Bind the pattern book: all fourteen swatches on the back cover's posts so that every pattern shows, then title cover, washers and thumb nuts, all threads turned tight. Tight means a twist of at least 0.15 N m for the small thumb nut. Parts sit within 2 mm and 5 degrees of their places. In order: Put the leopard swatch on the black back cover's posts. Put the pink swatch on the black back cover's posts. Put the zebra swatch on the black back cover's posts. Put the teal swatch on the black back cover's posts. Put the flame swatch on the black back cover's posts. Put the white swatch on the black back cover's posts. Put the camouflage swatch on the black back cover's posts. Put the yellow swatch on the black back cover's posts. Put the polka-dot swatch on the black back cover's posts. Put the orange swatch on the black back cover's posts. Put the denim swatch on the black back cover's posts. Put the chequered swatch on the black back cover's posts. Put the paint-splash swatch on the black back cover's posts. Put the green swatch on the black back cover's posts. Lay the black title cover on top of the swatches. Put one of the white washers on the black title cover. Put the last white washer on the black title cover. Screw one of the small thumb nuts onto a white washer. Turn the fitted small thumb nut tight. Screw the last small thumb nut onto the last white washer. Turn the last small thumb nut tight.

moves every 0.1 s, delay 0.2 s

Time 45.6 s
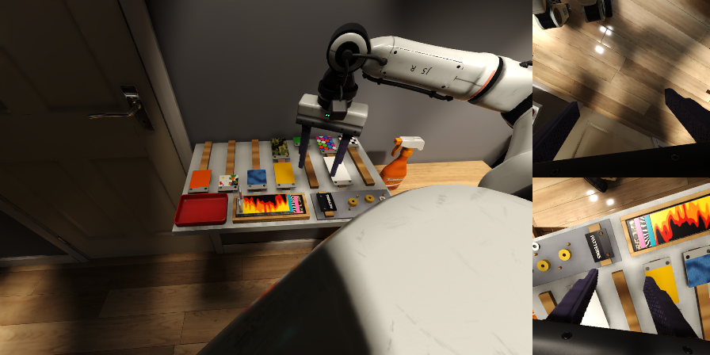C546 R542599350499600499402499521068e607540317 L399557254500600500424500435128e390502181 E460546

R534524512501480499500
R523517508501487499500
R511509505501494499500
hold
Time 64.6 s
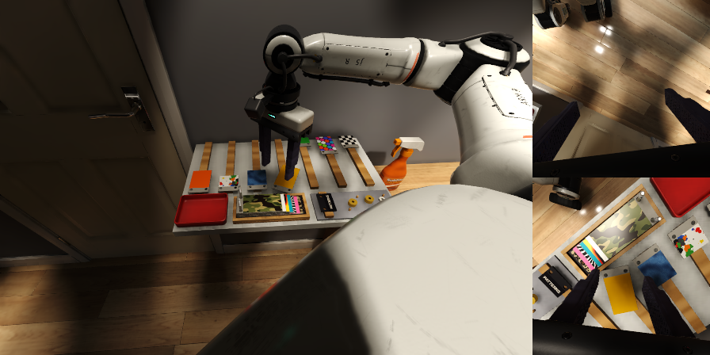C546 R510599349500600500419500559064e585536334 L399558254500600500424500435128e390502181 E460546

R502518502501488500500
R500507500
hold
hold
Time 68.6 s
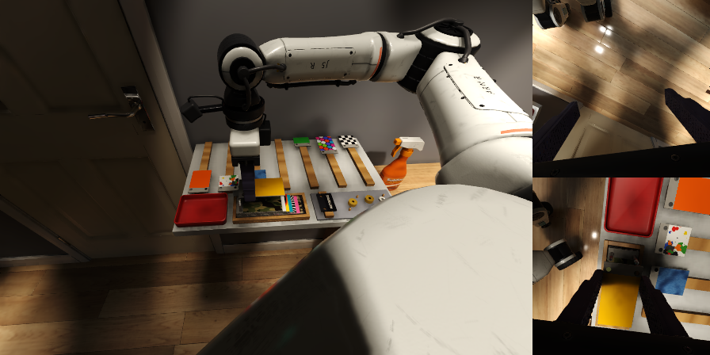C546 R490597331500600500494500600055e564531341 L399558254500600500424500435128e390502181 E460546

R499504500
R500504501
R500506501
R500510500
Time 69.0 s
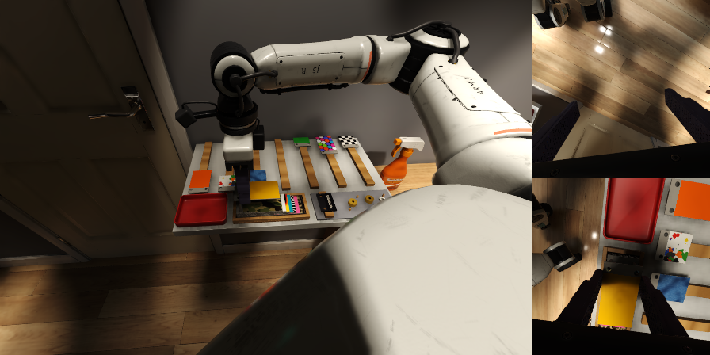C546 R488599331500600500494500600055e563532341 L399558254500600500424500435128e390502181 E460546

R500517499
R500523499
R500520500
R500513500500500500513
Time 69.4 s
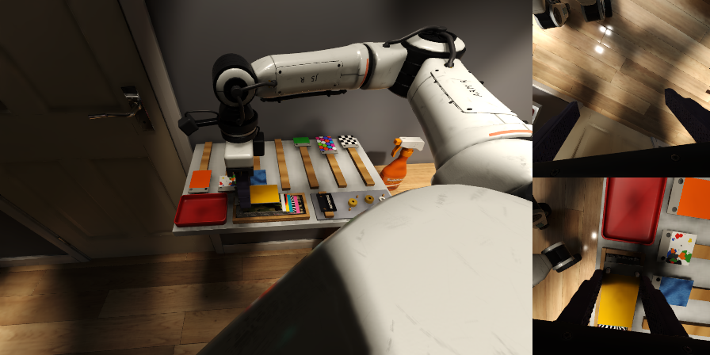C546 R488605331500600500494500600055e563535342 L399558254500600500424500435128e390502181 E460546

R500506500
hold
hold
hold
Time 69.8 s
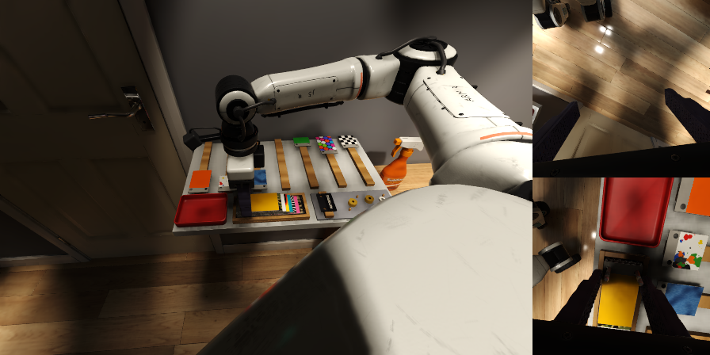C546 R488610331500600500494500600068e562536342 L399558254500600500424500435128e390502181 E460546

hold
R500490500500497500500
R500479500500494500500
R501472500500491500500
R502469502500487500500
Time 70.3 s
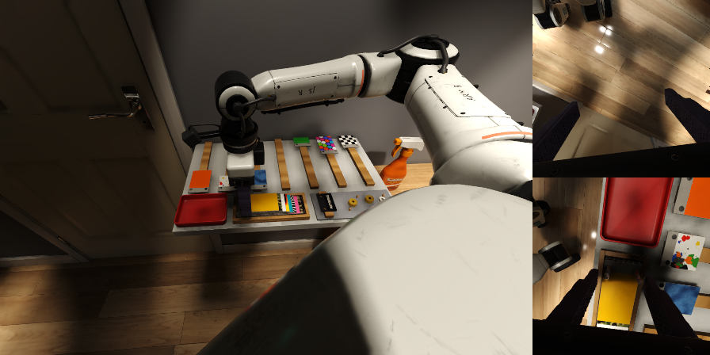C546 R488605331500600500490500599068e563535342 L399558254500600500424500435128e390502181 E460546

R510474509500483499500
R520482518500480499500
R532492529500477500500e533499491
R540499537500475500500
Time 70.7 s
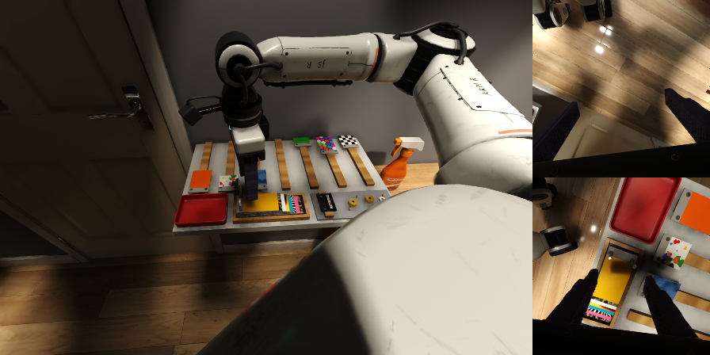C546 R495594337500600500461500592068e568531340 L399558254500600500424500435128e390502181 E460546

R544502539500474500500
R544502539500474499500
R543502540500474499500
R544502540500474499500
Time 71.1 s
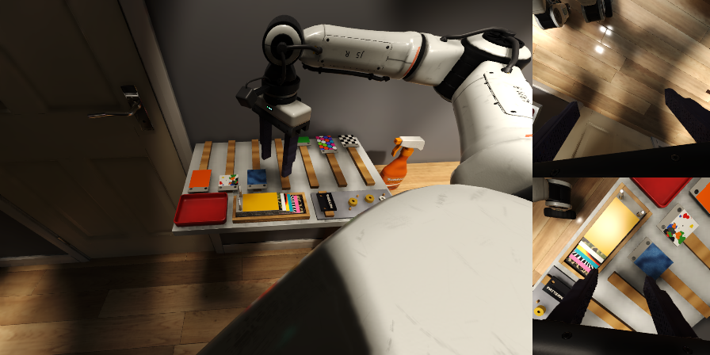C546 R511594352499600500432500573068e585534334 L399557254500600500424500435128e390502181 E460546

R544502540501474499500
R543503540501474500500e515500490
R543507539501474500500
R542512538501474499500
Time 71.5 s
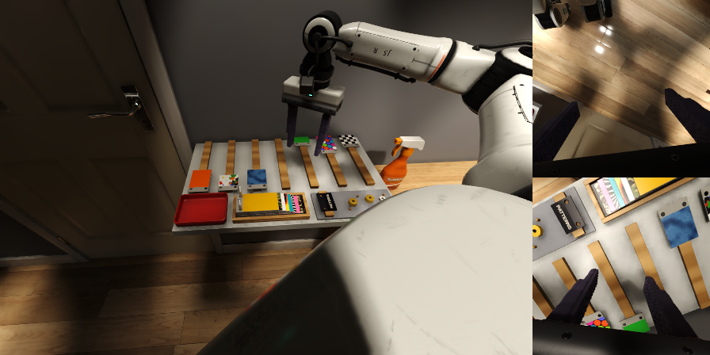C546 R531595370499600499409500541068e594536329 L399557254500600500424500435128e390502181 E460546

R539521536501475499500
R534527533501477500500
R526524524501483500500
R516517516501489499500
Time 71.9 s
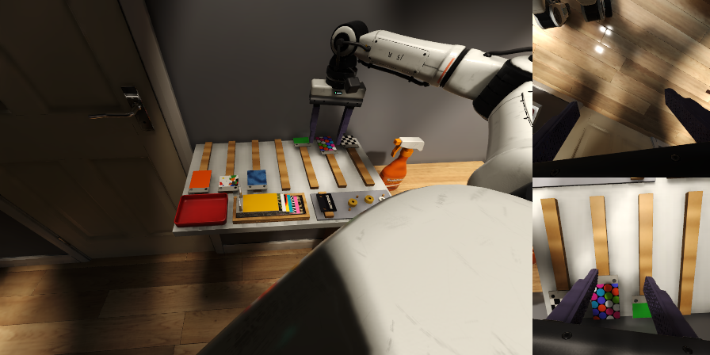C546 R550605387499600499400499501068e596538327 L399558254500600500424500435128e390502181 E460546

R507509508501494499500
hold
hold
hold
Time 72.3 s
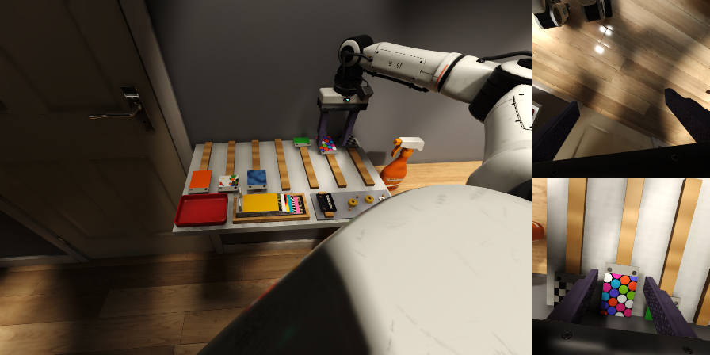C546 R554609390500600499400500494068e596539328 L399558254500600500424500435128e390502181 E460546

hold
hold
R500509500
R500517500
R500517500
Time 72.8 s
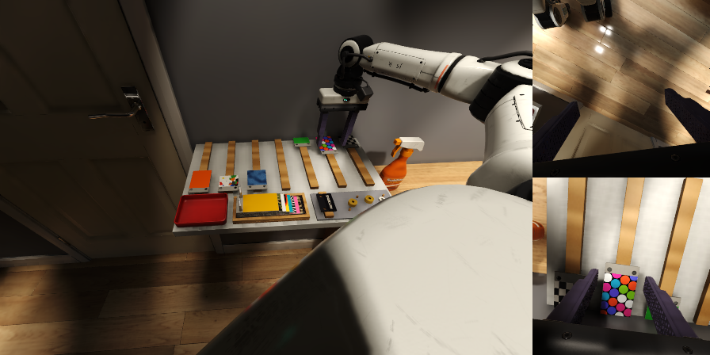C546 R553609390500600500400500494068e596539328 L399558254500600500424500435128e390502181 E460546

R499512500
R500506500
hold
R500500500
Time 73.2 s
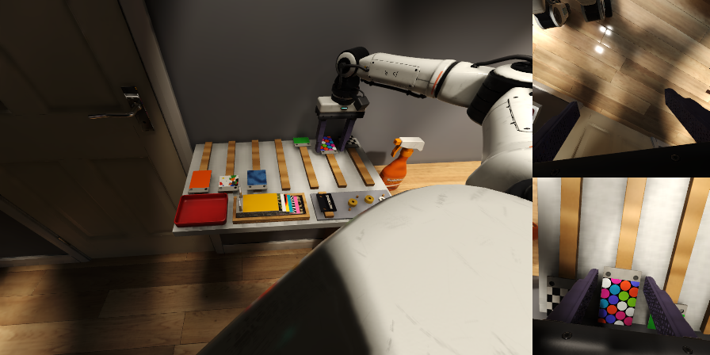C546 R553615390500600500400500494068e595540328 L399558254500600500424500435128e390502181 E460546

R500500500500500500476
hold
hold
hold
hold
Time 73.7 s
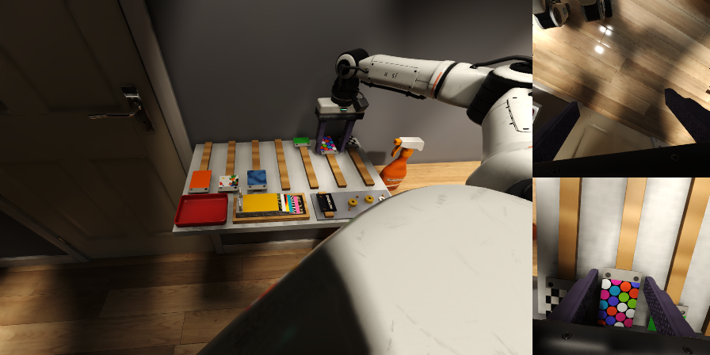C546 R553616390500600500400500494057e595540328 L399558254500600500424500435128e390502181 E460546

hold
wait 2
R500491500
R498482498500502500500
R490476491500509500500
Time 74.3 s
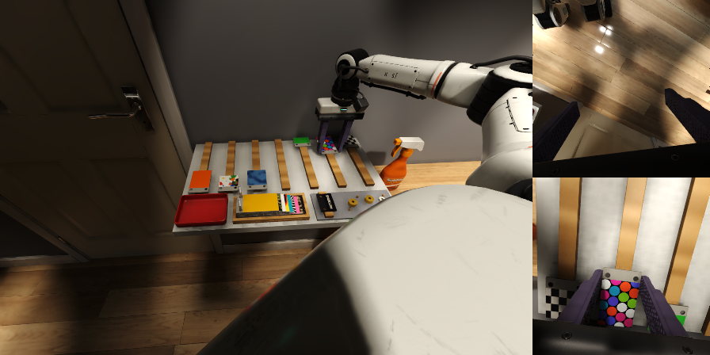C546 R553614390500600500400500494055e595540328 L399558254500600500424500435128e390502181 E460546

R480473482500517500500
R472470474500523500500
R467470469499527500500
R462478465499529500500
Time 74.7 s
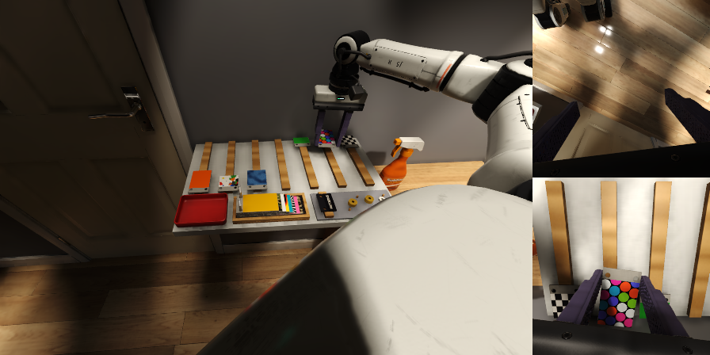C546 R543600381500600501403500523055e596538327 L399558254500600500424500435128e390502181 E460546

R458489462499530500500e490494506
R457496461499529501500e488494508
R456499461499529501500e484494510
R457501460499529501500
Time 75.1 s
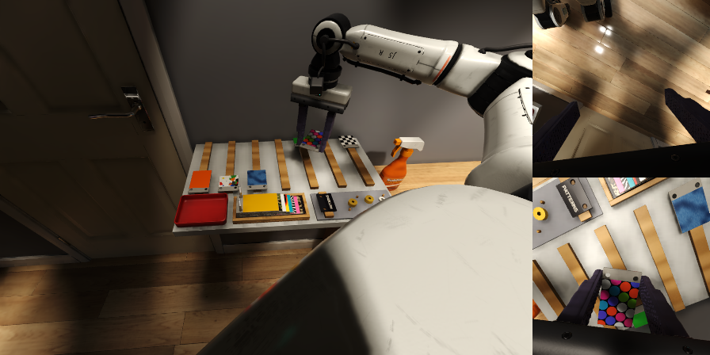C546 R528596366500600501419500559055e593536330 L399558254500600500424500435128e390502181 E460546

R457502460499528501500
R457502461499528501500
R457501461499529500500
R458501461500528500500
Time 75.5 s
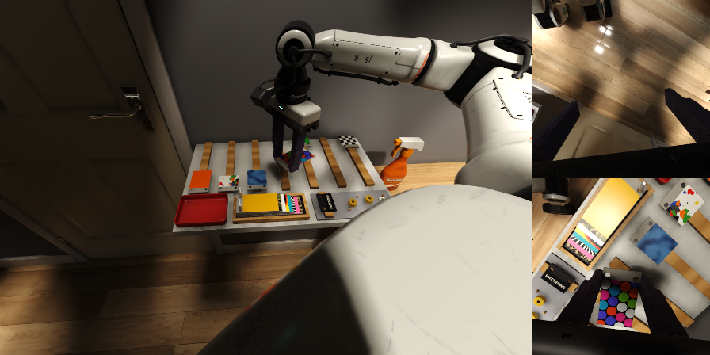C546 R506596347500600500457500590055e582534336 L399558254500600500424500435128e390502181 E460546

R460501464500526501500e463493511
R469501472499520501500e471492507
R480500482499514501500e480496504
R490500491500508501500
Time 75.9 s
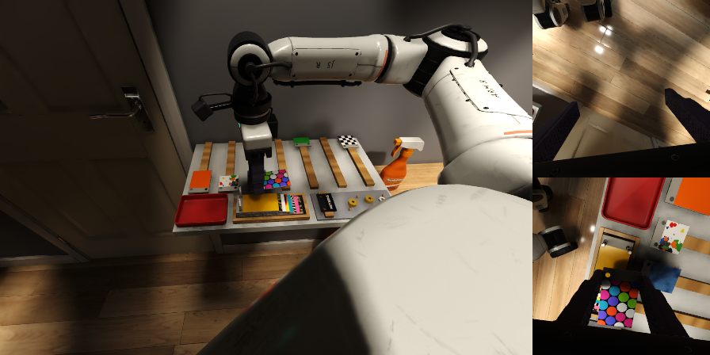C546 R492596334501600500487500599055e566531341 L399558254500600500424500435128e390502181 E460546

hold
hold
hold
hold
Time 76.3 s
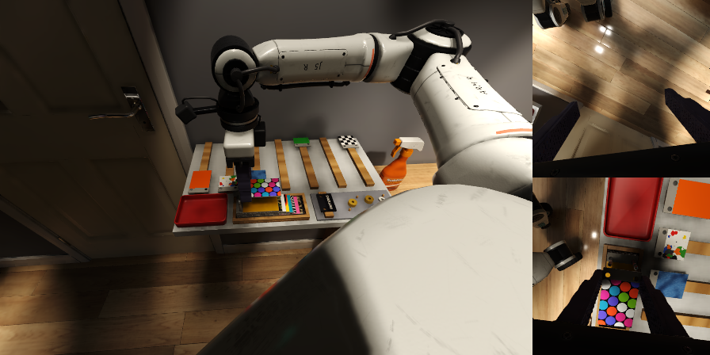C546 R489597331500600500495500600055e564531341 L399558254500600500424500435128e390502181 E460546

R496502500
R492504499
R492505499
R496505500
R499505501
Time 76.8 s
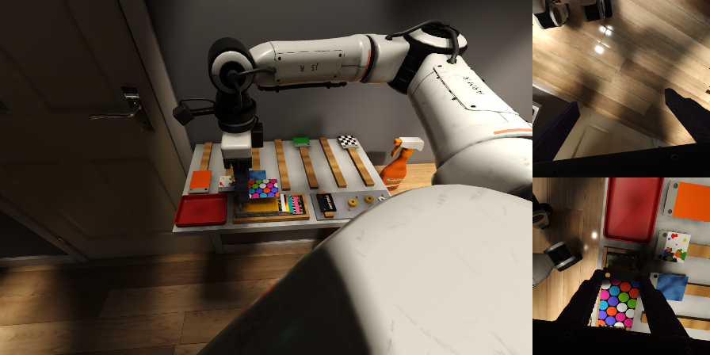C546 R487598331500600500494500600055e561532342 L399558254500600500424500435128e390502181 E460546

R500504500
R500505500
R500508500
R500516500
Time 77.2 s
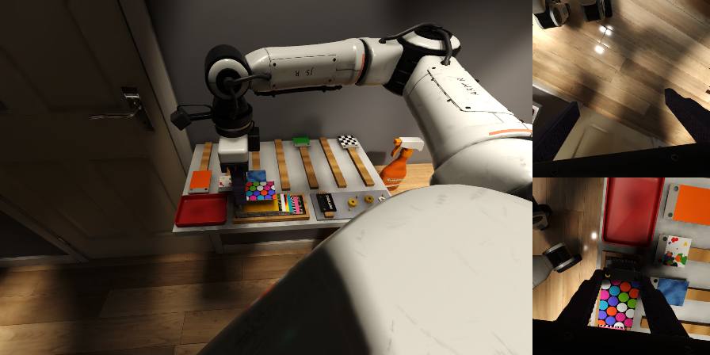C546 R486600331500600500494500600055e561532342 L399558254500600500424500435128e390502181 E460546

R500522500
R500519500
R499511500500500500513
R500505500
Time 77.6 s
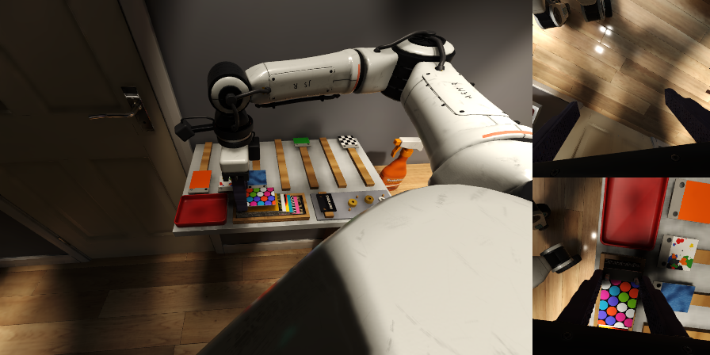C546 R486607331500600500494500600055e560536342 L399558254500600500424500435128e390502181 E460546

hold
hold
R500500500
hold
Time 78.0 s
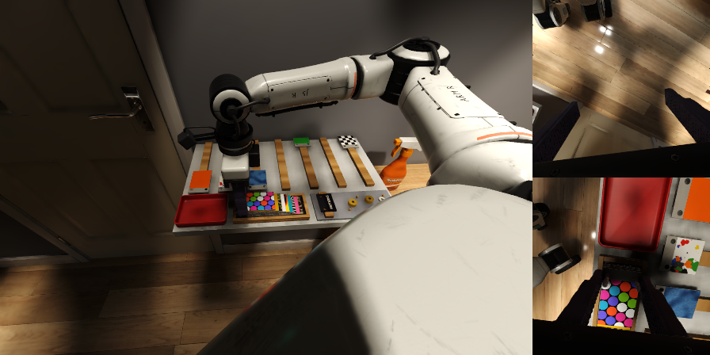C546 R486609331500600500494500600069e560536342 L399558254500600500424500435128e390502181 E460546

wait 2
R500491500500496500500
R500482500500492500500
R500474500500485500500
R499472500500478500500
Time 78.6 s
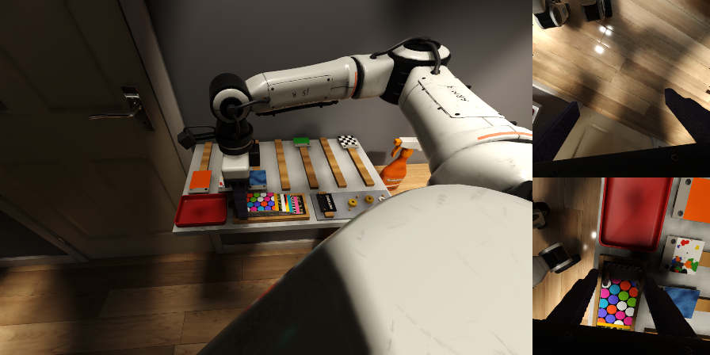C546 R486605331500600500488500599068e560535342 L399558254500600500424500435128e390502181 E460546

R492475504500474500500e494489500
R484482508500471500500e486491501
R475491513500470499500e474494501
R468499517500469499500
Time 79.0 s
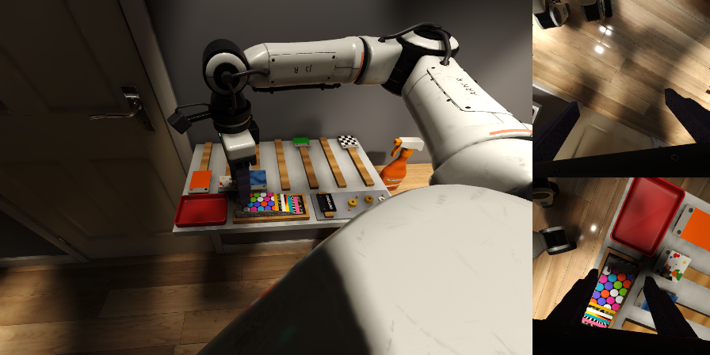C546 R484596332499600500457499590068e557531342 L399558254500600500424500435128e390502181 E460546

R464502519500468500500
R464503519500468501500
R466507518501469501500
R468512516501469501500
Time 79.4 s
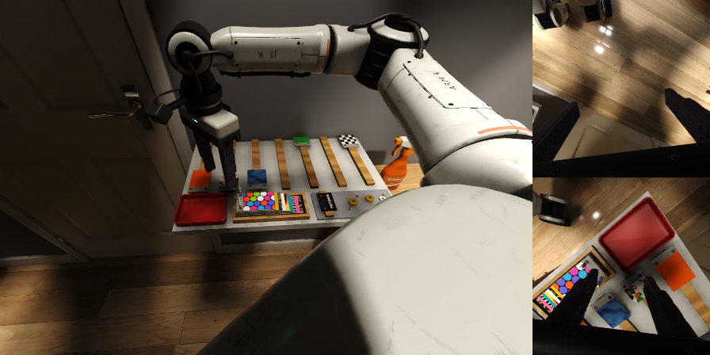C546 R469594340501600499420501559068e542530342 L399557254500600500424500435128e390502181 E460546

R473519514501469501500
R479526512501470501500
R486526508500476500500
R491521505500483500500
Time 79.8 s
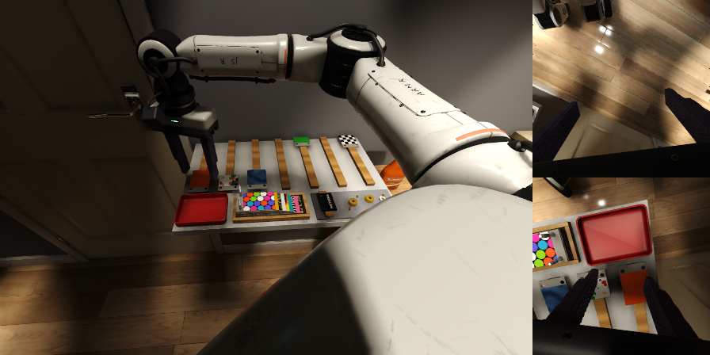C546 R457600346500600500401500516068e530535340 L399557254500600500424500435128e390502181 E460546

R496512502501491501500
hold
hold
hold
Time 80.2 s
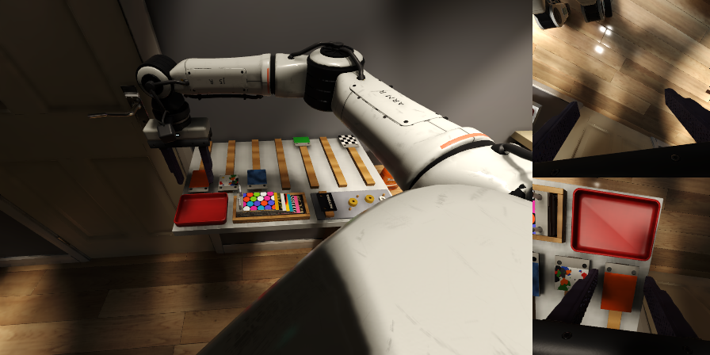C546 R453608348500600500400500494068e528538340 L399557254500600500424500435128e390502181 E460546

R500508500
R500516500
R500517500
R500512500
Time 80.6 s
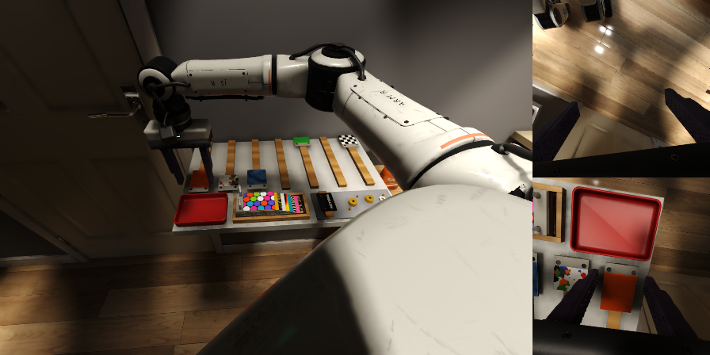C546 R453611348500600500400500494068e528539340 L399557254500600500424500435128e390502181 E460546

R500507500
hold
hold
R500499500500500500476
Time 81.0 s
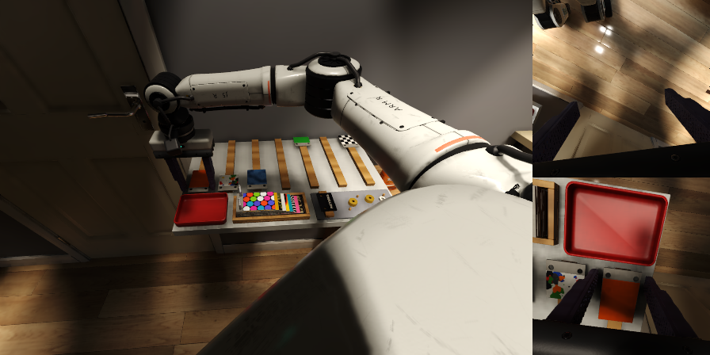C546 R453615348500600500400500494068e528541340 L399557254500600500424500435128e390502181 E460546

hold
hold
R500500500
hold
hold
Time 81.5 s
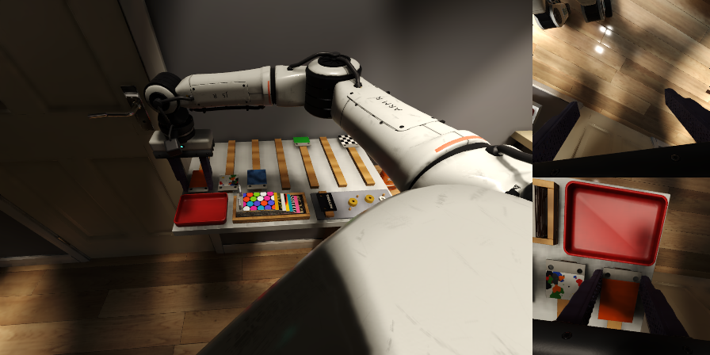C546 R453615348500600500400500494055e528541340 L399557254500600500424500435128e390502181 E460546

R500491500
R501481500500503500500
R505472498500516500500
R511468495500528500500e511480502
R516469492500534500500e516481503
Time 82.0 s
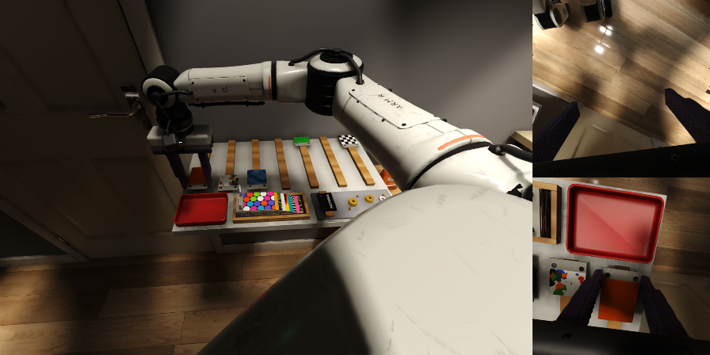C546 R454609348500600500400500500055e529537340 L399557254500600500424500435128e390502181 E460546

R520474490499535499500
R525483488499536500500
R529491486499536500500
R533496484499536500500
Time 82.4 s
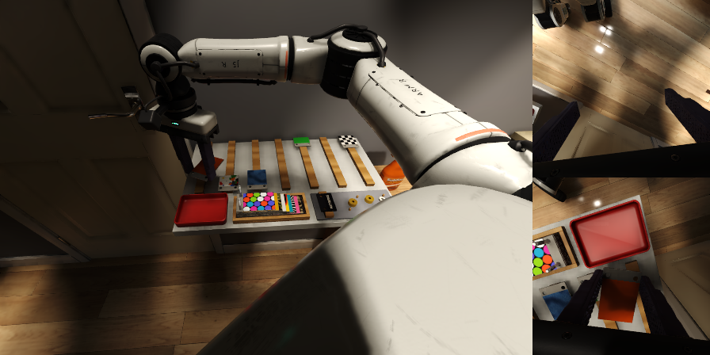C546 R461597345500600501413499549055e538532342 L399558254500600500424500435128e390502181 E460546

R536500483499536499500
R537502483499536499500
R536502483499535499500
R531501485499530499500e528497497
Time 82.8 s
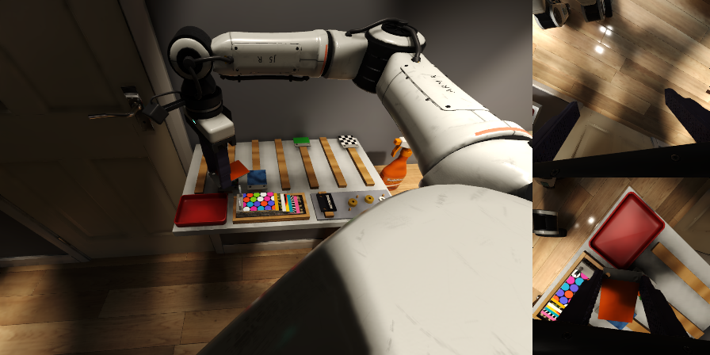C546 R476596337499600500453499588055e554531342 L399558254500600500424500435128e390502181 E460546

R524501489500524500500
R513501494500514500500
hold
hold
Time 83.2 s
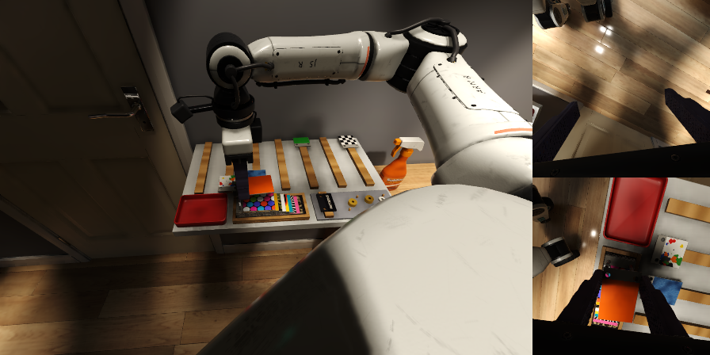C546 R489596332499600501494499600055e564531341 L399558254500600500424500435128e390502181 E460546

hold
R496502499
R492504499
R492505499
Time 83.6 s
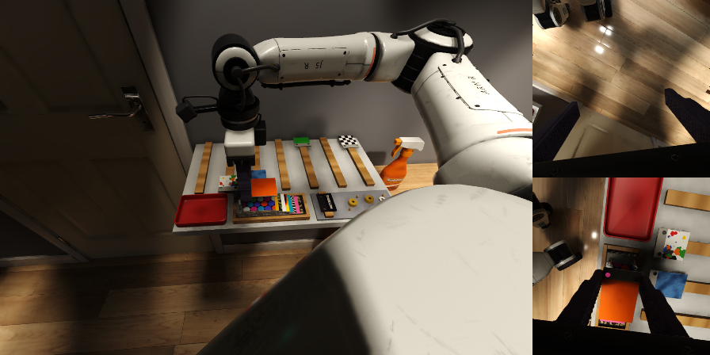C546 R489596331500600500494500600055e563531341 L399558254500600500424500435128e390502181 E460546

R495505500
R498504500
R500504500
R500505500
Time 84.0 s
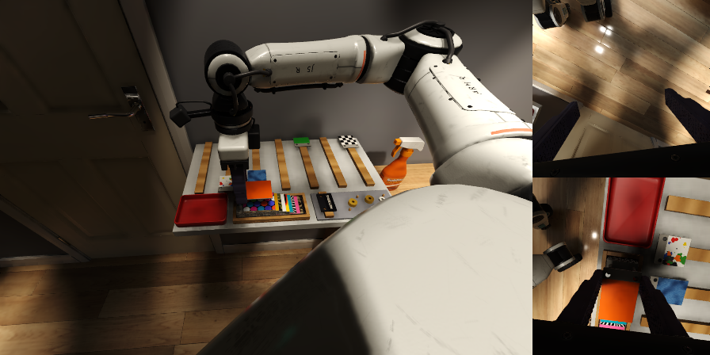C546 R486599331500600500494500600055e561532342 L399558254500600500424500435128e390502181 E460546

R500508500
R500515500
R500520500
R500518500
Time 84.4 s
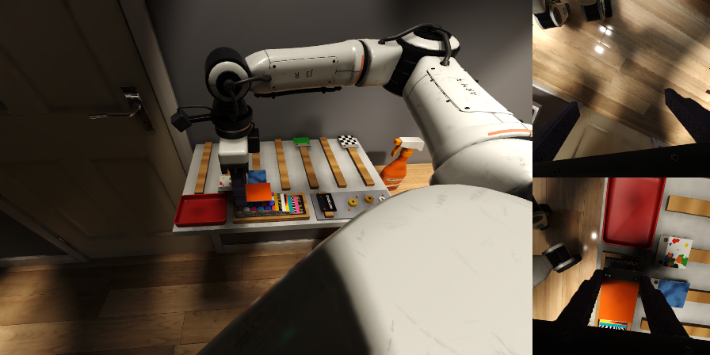C546 R486602331500600500494500600055e560533342 L399558254500600500424500435128e390502181 E460546

R500512500500500500513
R500505500
R500501500
R500500500
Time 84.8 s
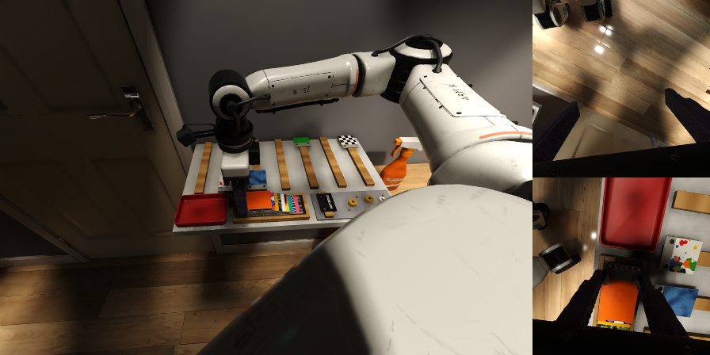C546 R486609331500600500494500600055e560536342 L399558254500600500424500435128e390502181 E460546

hold
hold
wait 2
R500490500500495500500
R500479500500488500500
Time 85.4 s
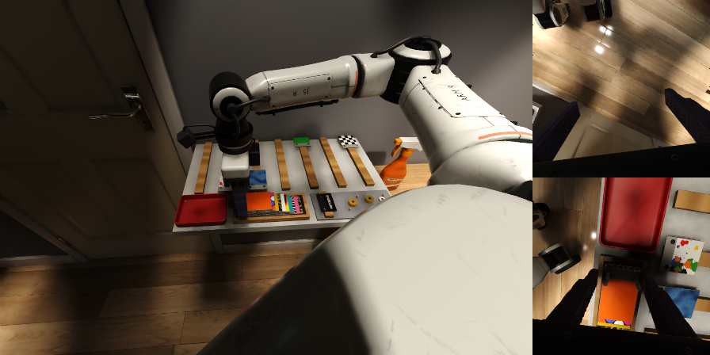C546 R486609331500600500494500600068e560536342 L399558254500600500424500435128e390502181 E460546

R500472500500479500500
R501471502500471500500
R504478510500467500500
R508488519500466499500e508494498
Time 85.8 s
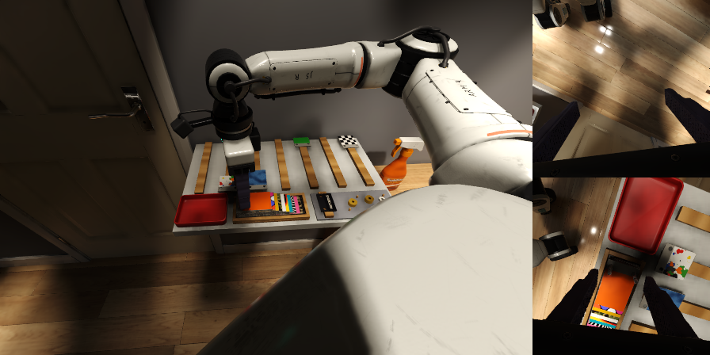C546 R486597331500600500464500593068e561532342 L399558254500600500424500435128e390502181 E460546

R511497526500466499500
R512502529500466500500
R511507528500466500500
R510512524500466500500
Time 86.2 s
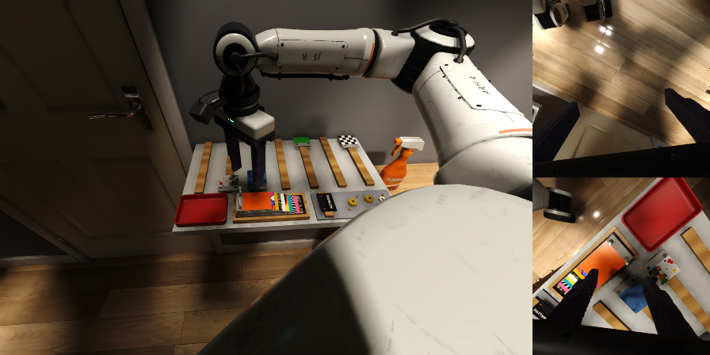C546 R491595342500600500422500562068e566532341 L399558254500600500424500435128e390502181 E460546

R507518518500466500500
R505523513501467500500
R503524507501472500500
R501522502500478500500
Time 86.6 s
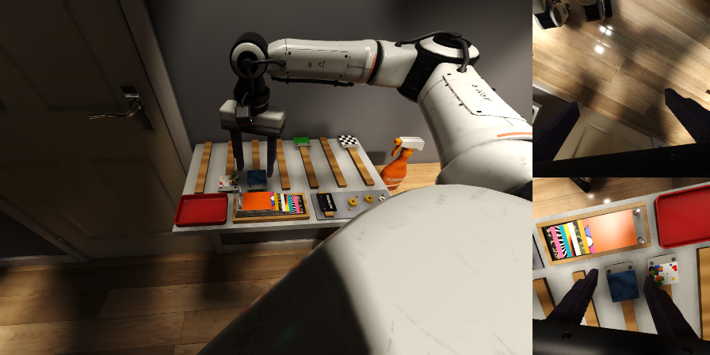C546 R494602350500600500401500515068e569536340 L399558254500600500424500435128e390502181 E460546

R500513500500488500500
R499504500501496500500
R500500500
hold
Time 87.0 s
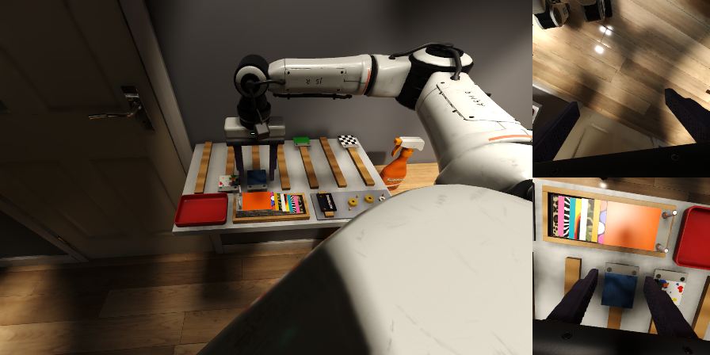C546 R494608351500600500400500493068e569538340 L399558254500600500424500435128e390502181 E460546

R500501500
R500508500
R500516500e499502500
R500516500
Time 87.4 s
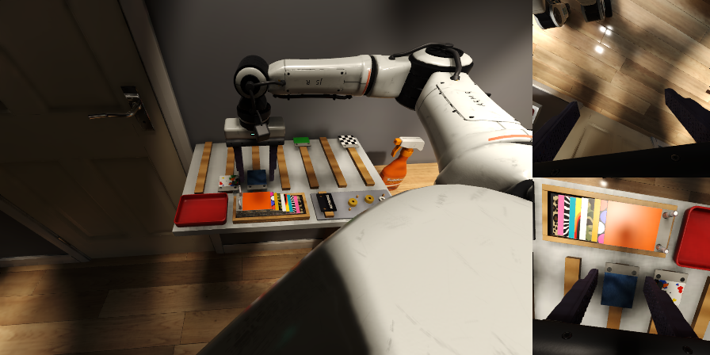C546 R494610351500600500400500494068e569539341 L399558254500600500424500435128e390502181 E460546

R500511500
R500506500
R500502500
hold
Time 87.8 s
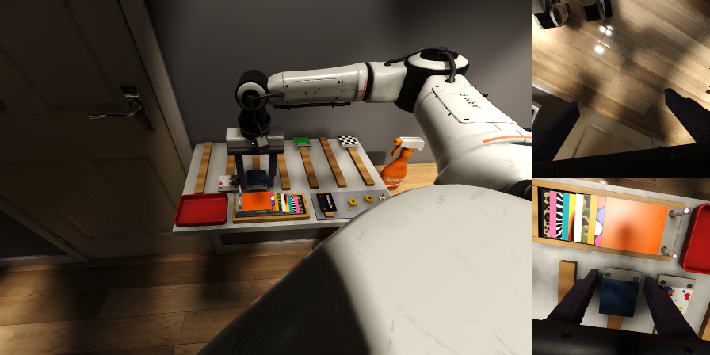C546 R494615351500600500400500494068e568540341 L399558254500600500424500435128e390502181 E460546

R500500500500500500476
hold
hold
hold
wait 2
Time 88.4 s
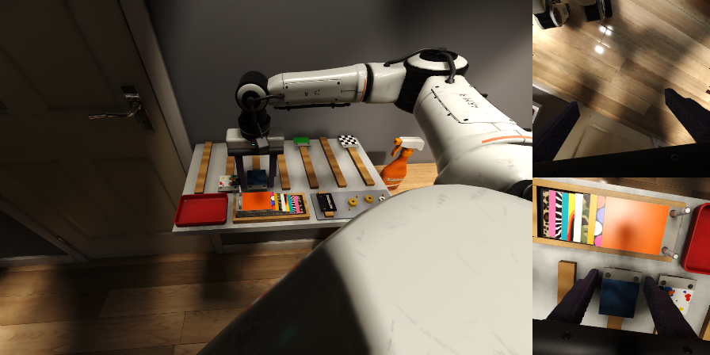C546 R494615351500600500400500494056e568540341 L399558254500600500424500435128e390502181 E460546

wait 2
R500491500
R500482500500503500500
R500476500500515500500
R500474499499528500500
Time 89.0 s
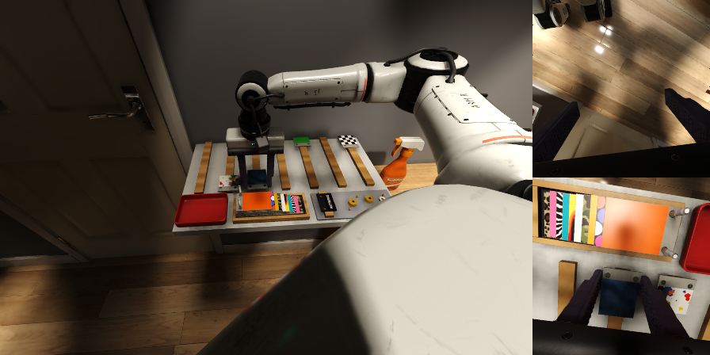C546 R494612351500600500400500495055e569538340 L399558254500600500424500435128e390502181 E460546

R499475498499534500500
R499478495500535500500
R498482491500535499500e498490500
R497486487500535500500
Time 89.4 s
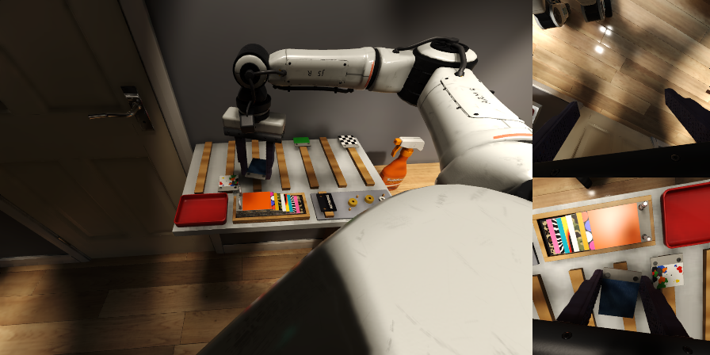C546 R494600350500600500410500543055e569535340 L399558254500600500424500435128e390502181 E460546

R495491483500535500500
R494495480499535500500
R493498477499534500500
R493500474500534500500
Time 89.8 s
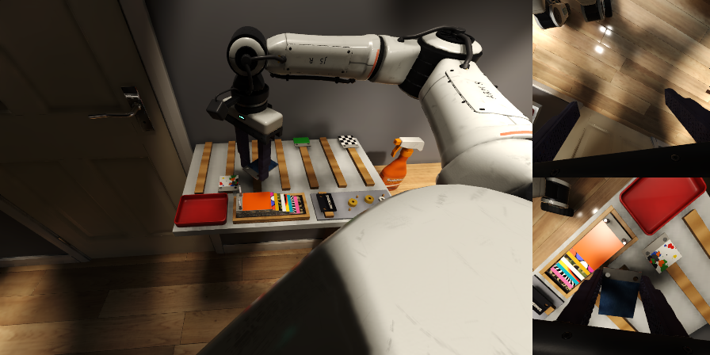C546 R492596344500600500439500579055e567533341 L399558254500600500424500435128e390502181 E460546

R494501476500532500500
R495501480500527500500e495496501
R497501488499515500500e496495500
R499500496499505500500
